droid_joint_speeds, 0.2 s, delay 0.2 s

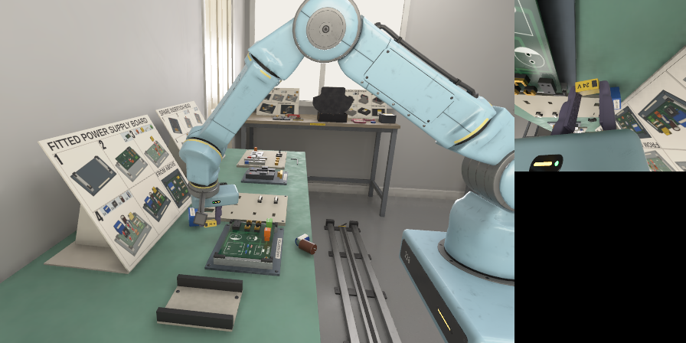R joints -6 51 -15 92 -13 36 55, 643 -87 46, 10 -24 -96, 91 42 -1, 27. Torso joints 583. Camera 433 580 383, 12 -95 -29, -99 -13 2

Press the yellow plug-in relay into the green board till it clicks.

[0.62, 0.19, 0.63, -0.50, -0.30, 1.40, -1.63, 1.00, 0.000]
